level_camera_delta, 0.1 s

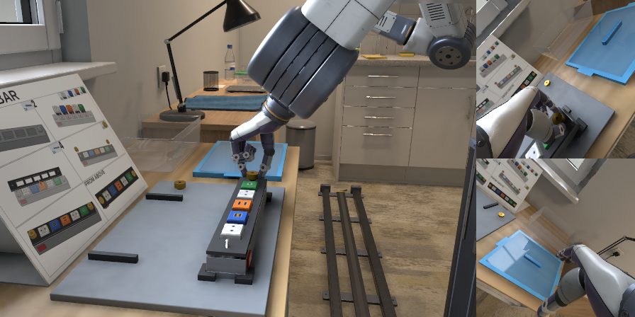R 133 132 1226, 0 100 0, -99 0 14, 96, tips 15 -12 123, 21 106 124, 4 106 125, -13 107 122, -28 104 102. L 31 293 887, 0 100 -2, 87 -1 -48, 11, tips 16 -28 124, 15 -65 125, 7 -44 70, -10 -41 62, -21 -40 56. Base. Camera 368, 0 28 96, 100 0 0

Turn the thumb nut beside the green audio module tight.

L500500500500500500489t497485496i502515496m500500499r500500500l500500500 B500500500
